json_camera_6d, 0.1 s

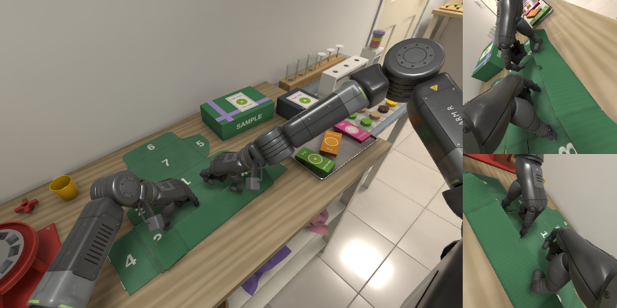R -27 95 683, -9 68 72, -95 -28 15, 28, tips 15 17 106, 16 78 108, 6 43 74, -10 40 66, -22 39 60. L -133 159 658, 4 69 72, -72 52 -46, 62, tips 15 8 124, 18 -93 127, 6 -43 74, -10 -40 66, -21 -39 60. Base. Camera 585, -4 -71 -70
{"right": {"position": [-0.027, 0.095, 0.683], "rotation": [-0.307, 0.672, -0.674, -0.947, -0.283, 0.149], "gripper": 0.028, "thumb": [0.015, 0.017, 0.106], "index": [0.016, 0.078, 0.108], "middle": [0.006, 0.043, 0.074], "ring": [-0.010, 0.040, 0.066], "little": [-0.022, 0.039, 0.060]}, "left": {"position": [-0.133, 0.159, 0.658], "rotation": [0.698, 0.495, -0.518, -0.715, 0.522, -0.464], "gripper": 0.062, "thumb": [0.015, 0.008, 0.124], "index": [0.018, -0.093, 0.127], "middle": [0.006, -0.043, 0.074], "ring": [-0.010, -0.040, 0.066], "little": [-0.021, -0.039, 0.060]}, "base": [0.000, 0.000, 0.000]}

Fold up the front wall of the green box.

{"right": {"position": [-0.021, 0.100, 0.675], "rotation": [-0.282, 0.676, -0.681, -0.955, -0.265, 0.133], "gripper": 0.043, "thumb": [0.014, 0.003, 0.120], "index": [0.015, 0.089, 0.122], "middle": [0.007, 0.043, 0.074], "ring": [-0.010, 0.040, 0.066], "little": [-0.021, 0.039, 0.060]}, "left": {"position": [-0.134, 0.169, 0.665], "rotation": [0.697, 0.493, -0.520, -0.716, 0.511, -0.475], "gripper": 0.061, "thumb": [0.014, 0.010, 0.123], "index": [0.017, -0.089, 0.127], "middle": [0.006, -0.043, 0.074], "ring": [-0.010, -0.040, 0.066], "little": [-0.021, -0.039, 0.060]}, "base": [0.000, 0.000, 0.000]}
